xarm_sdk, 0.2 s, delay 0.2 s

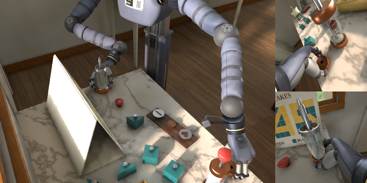R 478 94 18, 51 55 -67, 76 -64 5, 59, tips 15 10 125, 24 84 125, 7 84 125, -10 42 56, -22 42 51. L 505 764 18, 0 0 -100, -56 -83 0, 53, tips 15 -13 124, 24 -82 125, 7 -81 125, -10 -40 61, -21 -40 55. Base. Camera 1091 816 787, -59 -48 -65, -63 77 0
right.set_servo_cartesian([477.6, 94.2, 17.9, 175.6, -48.0, 53.1])
right.set_gripper_position(521)
right.move_thumb(15.2, 9.8, 124.6)
right.move_index(23.9, 83.7, 125.3)
right.move_middle(6.7, 83.6, 125.0)
right.move_ring(-10.4, 42.1, 55.9)
right.move_little(-22.0, 41.8, 51.3)
left.set_servo_cartesian([504.8, 764.4, 18.3, 179.9, 0.2, -33.9])
left.set_gripper_position(472)
left.move_thumb(15.1, -13.1, 123.9)
left.move_index(24.0, -81.8, 125.2)
left.move_middle(6.5, -80.9, 125.1)
left.move_ring(-9.8, -40.2, 61.4)
left.move_little(-21.0, -40.1, 55.4)
base.move(0.0, 0.0, 0.0)

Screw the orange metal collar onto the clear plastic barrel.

right.set_servo_cartesian([477.4, 94.0, 18.0, 175.5, -48.1, 53.2])
right.set_gripper_position(393)
right.move_thumb(16.9, 39.4, 119.4)
right.move_index(22.5, 67.1, 123.3)
right.move_middle(6.4, 69.1, 122.1)
right.move_ring(-10.6, 42.4, 55.7)
right.move_little(-21.6, 41.8, 51.2)
left.set_servo_cartesian([503.2, 741.1, 47.7, 179.9, 0.3, -32.9])
left.set_gripper_position(341)
left.move_thumb(16.1, -20.3, 123.9)
left.move_index(23.6, -79.0, 125.5)
left.move_middle(6.5, -76.1, 124.2)
left.move_ring(-9.8, -40.2, 58.4)
left.move_little(-21.0, -40.1, 53.4)
